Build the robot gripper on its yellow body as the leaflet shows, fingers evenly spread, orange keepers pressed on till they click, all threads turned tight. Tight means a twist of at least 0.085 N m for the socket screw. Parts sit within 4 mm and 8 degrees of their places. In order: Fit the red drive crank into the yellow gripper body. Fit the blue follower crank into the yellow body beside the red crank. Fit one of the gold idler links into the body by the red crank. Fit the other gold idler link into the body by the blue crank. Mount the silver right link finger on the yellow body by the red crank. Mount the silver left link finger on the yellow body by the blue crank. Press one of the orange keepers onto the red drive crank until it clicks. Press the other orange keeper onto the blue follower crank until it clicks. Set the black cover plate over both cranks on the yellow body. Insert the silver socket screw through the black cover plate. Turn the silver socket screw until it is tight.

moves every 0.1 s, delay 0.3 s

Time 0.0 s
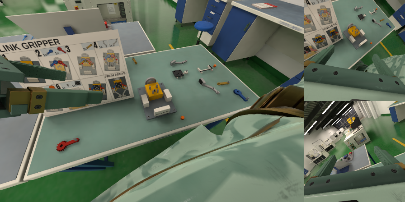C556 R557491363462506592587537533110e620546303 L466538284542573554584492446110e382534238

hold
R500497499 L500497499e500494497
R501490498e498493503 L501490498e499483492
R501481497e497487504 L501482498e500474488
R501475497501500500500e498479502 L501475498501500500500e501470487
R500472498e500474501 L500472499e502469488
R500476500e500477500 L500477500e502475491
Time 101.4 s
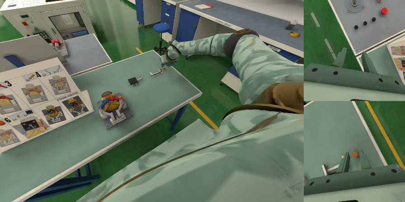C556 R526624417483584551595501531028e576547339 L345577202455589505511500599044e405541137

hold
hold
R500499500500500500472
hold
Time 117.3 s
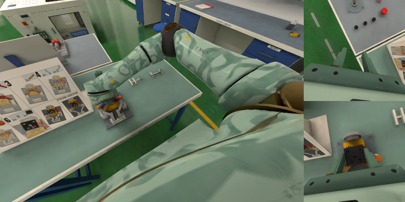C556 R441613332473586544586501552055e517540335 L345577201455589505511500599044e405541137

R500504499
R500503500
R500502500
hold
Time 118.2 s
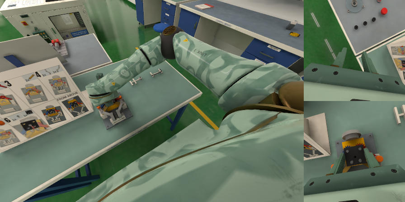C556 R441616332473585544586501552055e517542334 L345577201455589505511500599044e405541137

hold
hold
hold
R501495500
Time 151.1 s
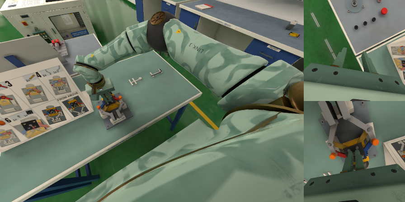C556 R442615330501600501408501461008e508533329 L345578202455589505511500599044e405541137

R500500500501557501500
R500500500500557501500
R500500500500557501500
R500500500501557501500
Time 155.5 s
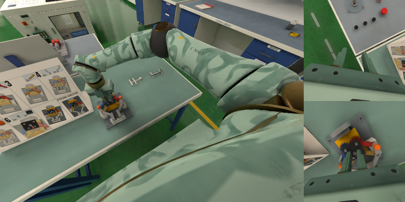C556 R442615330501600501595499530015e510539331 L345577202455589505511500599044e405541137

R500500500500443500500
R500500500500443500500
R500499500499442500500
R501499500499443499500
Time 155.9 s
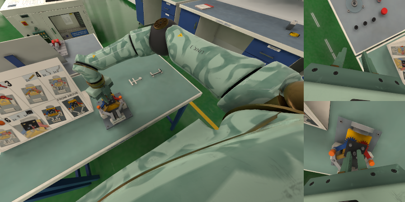C556 R442615330501600501538499592015e510536331 L345577202455589505511500599044e405541137

R501500500500443499500
R500500500500443500500
R500499500499443500500
R501500500499442499500
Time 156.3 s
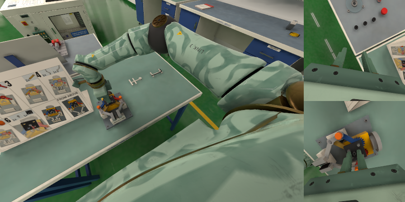C556 R442615330501600501445500583015e509534330 L345577202455589505511500599044e405541137

R501501500499442500500
R500500500499443500500
R501500500500447499484
R500500499500467499500
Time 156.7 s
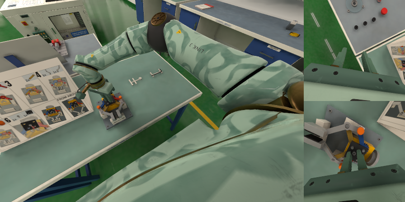C556 R442615330501600501402501521015e508533330 L345577201455589505511500599044e405541137

R500500499500489500500
hold
R500500499500504500500
R500500499500525500500
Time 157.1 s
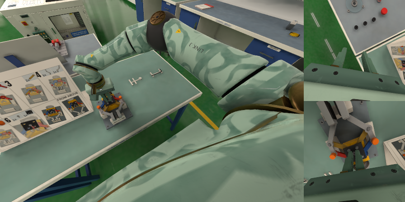C556 R442615330501600501408501461008e508532329 L345577202455589505511500599044e405541137

R500500499500546500500
R500500499500556501500
R500500499500558501500
R500500499501557501500
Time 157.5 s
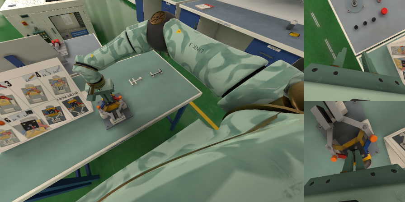C556 R442615330501600501401501485007e508532329 L345577201455589505511500599044e405541137

R499499499501558501500
R499499499500558501500
R499499499500558501500
R499499500500558501500
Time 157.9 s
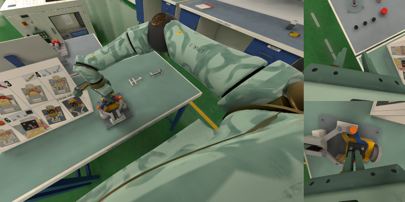C556 R442615330501600501424500565007e509533330 L345577201455589505511500599044e405541137

R499499500501558501500
R499499500501558501500
R499499500501558501500
R499499500501557501500
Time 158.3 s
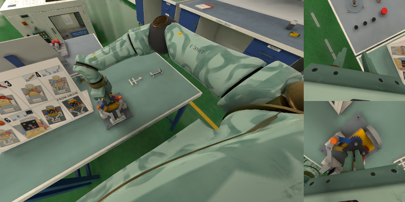C556 R442615330501600500501500600007e509535330 L345577201455589505511500599044e405541137

R499499500501558500500
R499499500501558500500
R499499500501558500500
R499499500501558501500
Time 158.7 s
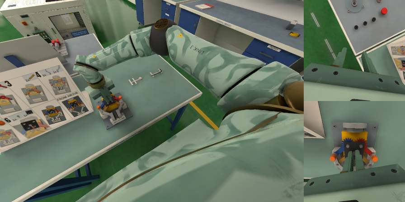C556 R442615330501600500577499564007e510537331 L345577201455589505511500599044e405541137

R499499500501558501500e503509501
R499499500501558501500
R499499500501558501500
R499499500500558501500
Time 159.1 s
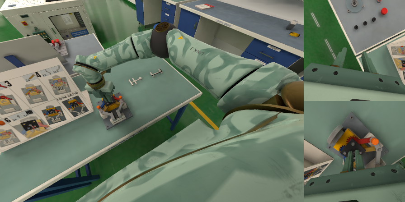C556 R442615330501600501598499481007e511539331 L345577201455589505511500599044e405541137

R499499500500558501500
R500499500500557501500
R500499500501554500500
R500499500501533500500
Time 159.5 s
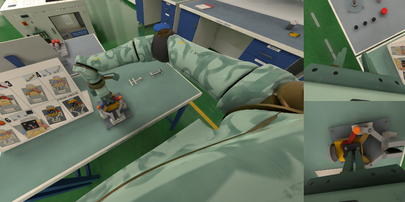C556 R442615330501600501548500412008e511543331 L345578202455589505511500599044e405541137

R500499499500512500500
hold
hold
R500499499500499501510
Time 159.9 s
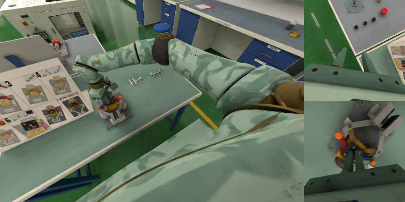C556 R442615330501600501487501401007e512546331 L345578202455589505511500599044e405541137

R500499499500499501508
R500499500500496500500
R500499501500479499500
R501499500500461499500
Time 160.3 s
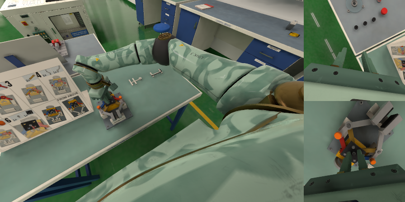C556 R442615330500600501488501401017e512546331 L345578202455589505511500599044e405541137

R501499500499452500500
R500499500499450500500
R500499500500451500500
R501500500500451500500
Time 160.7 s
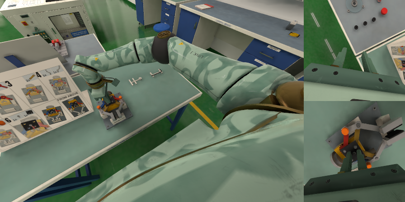C556 R442615330501600501528501404015e512544331 L345578202455589505511500599044e405541137

R500499500500450500500
R501500500500451499500
R500500499499451499500
R500499500499450500500
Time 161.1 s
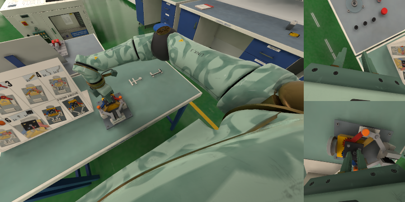C556 R442615330500600501586500450015e511542331 L345578202455589505511500599044e405541137

R500499500500450500500
R501500500500450500500
R501500500499447500500
R501500500499445500500
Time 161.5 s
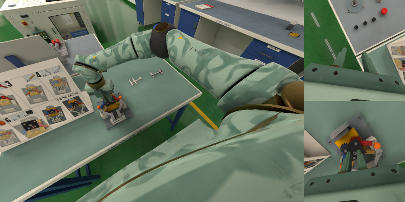C556 R442615330501600501597499522015e510539331 L345578202455589505511500599044e405541137

R500500500500444500500
R500500500500447499484
R500500500500467499500
R500499500499488500500
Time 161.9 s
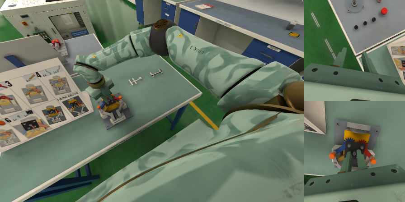C556 R442615330500600501551499586015e510537331 L345578202455589505511500599044e405541137

R501499500
R501500500
hold
hold
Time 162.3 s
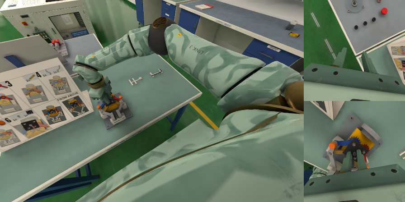C556 R442615330501600501512499599015e509536330 L345578202455589505511500599044e405541137

hold
R500500500501504500500
R500500500501522500500
R500500500501541500500
R500500500500550501500
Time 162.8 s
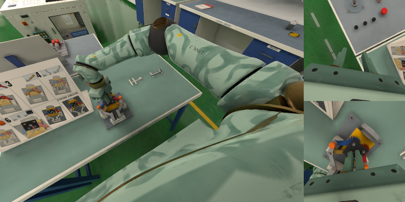C556 R442615330501600500512499599007e509536330 L345578202455589505511500599044e405541137

R500500500501551501500
R500499499501551500500
R500499499500552500500
R500499499500551501500
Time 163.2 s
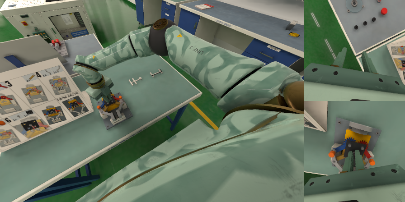C556 R442615330501600501560499580007e510537331 L345578202455589505511500599044e405541137

R499499499501551501500
R499499499500551500500
R499499499500548500500
R499499499500529501500
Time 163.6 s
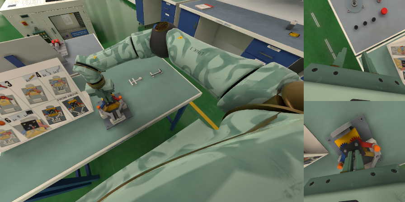C556 R442615330501600501599499514007e511539331 L345578202455589505511500599044e405541137

R499499499500511501500
hold
hold
R499499499500507500500
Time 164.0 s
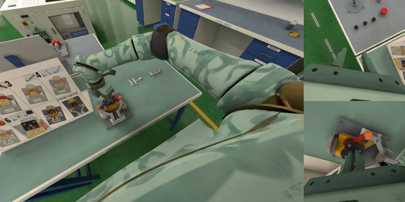C556 R442615330501600501588500452008e511541331 L345578202455589505511500599044e405541137

R499499499500512500500
R499499499500509501500
hold
hold
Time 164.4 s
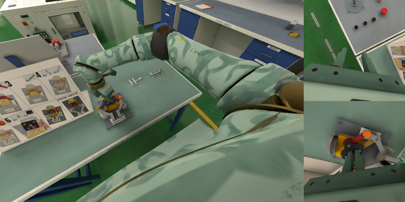C556 R442615330501600501585500447008e511541331 L345578202455589505511500599044e405541137

R499499499500507500500
R499499499500512500510
R499499500500509500500
hold
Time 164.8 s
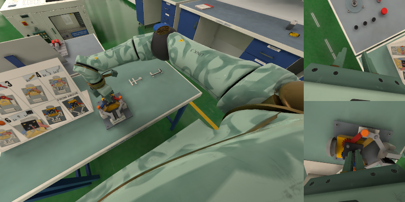C556 R442615330501600501580500440008e511541331 L345578202455589505511500599044e405541137

hold
hold
hold
hold
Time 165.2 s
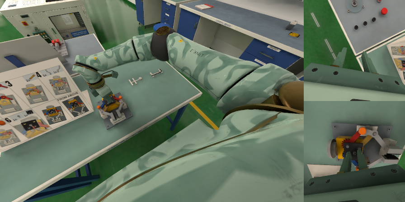C556 R442615330501600501573500431018e511542331 L345578202455589505511500599044e405541137

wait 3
R501496500
R501491500
R501485500
R502481500
R508479503501497501500
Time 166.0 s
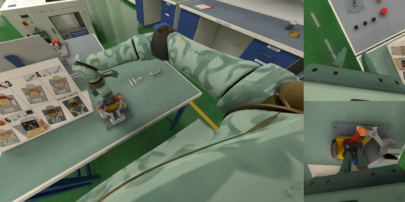C556 R442614330501600501573500431018e511541331 L345578202455589505511500599044e405541137

R518479508503493502500
R532481516506489505500
R543484521509485507540
R545488521512483509540
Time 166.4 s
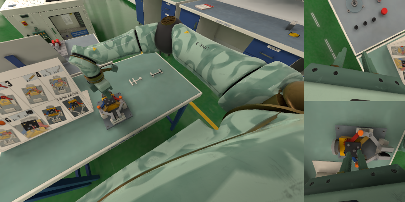C556 R445606331500600503575502434018e514536333 L345578202455589505511500599044e405541137

R542492519514483509540
R540493518515483507512
R542494519515482504500
R546493521514479499500
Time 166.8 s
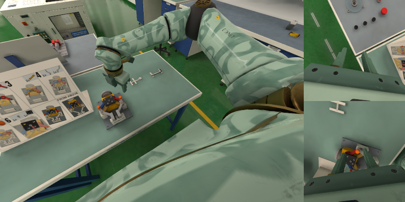C556 R462599340486597517586521454057e535530341 L345578202455589505511500599044e405541137

R550492523513478494500
R552492524511478488500
R553493525508478485500
R552493525506479485500
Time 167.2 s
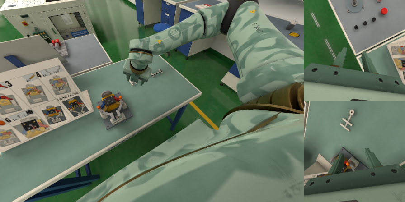C556 R482596349475591532594530487060e560526342 L345578202455589505511500599044e405541137

R553492525506481488500
R553492525507483491500
R551492524507485494500
R540494519505489496500
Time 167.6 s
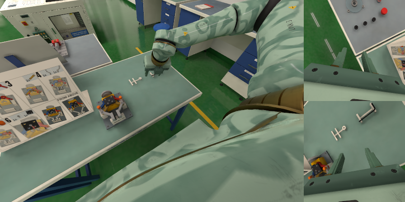C556 R508593361482591537596509526060e587523334 L345578202455589505511500599044e405541137

R528496514503493498500
R514498508502497499500
R504499502501500499500e503505499
hold
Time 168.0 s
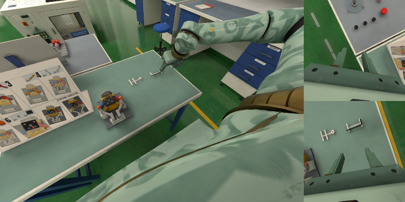C556 R524590368480589540591501542060e601527326 L345578202455589505511500599044e405541137

R500500500
hold
hold
hold
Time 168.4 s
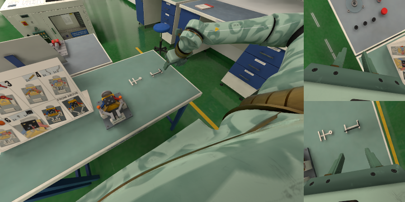C556 R526590369480589541590500543060e604529323 L345577202455589505511500599044e405541137

hold
hold
hold
hold
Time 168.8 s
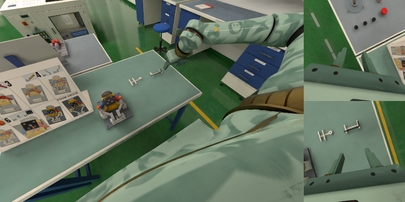C556 R526590369481589541590500543060e604529323 L345577202455589505511500599044e405541137

hold
hold
hold
hold
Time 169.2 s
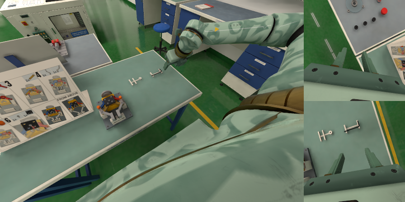C556 R526590369481589541590500543060e604529323 L345577202455589505511500599044e405541137

done
